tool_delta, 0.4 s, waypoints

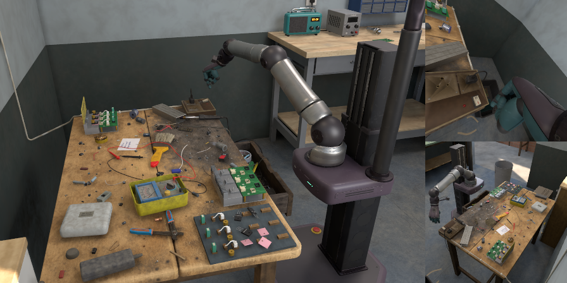R -17 610 1789, 0 100 0, -82 0 57, 0, tips 21 44 80, 17 48 124, 6 44 74, -10 40 66, -22 39 60. Base. Camera 714, 0 46 89, 100 1 0

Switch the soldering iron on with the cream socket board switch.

R499503509500500500500t500500500i500500500m500499500r500500500l500500500 B500500500
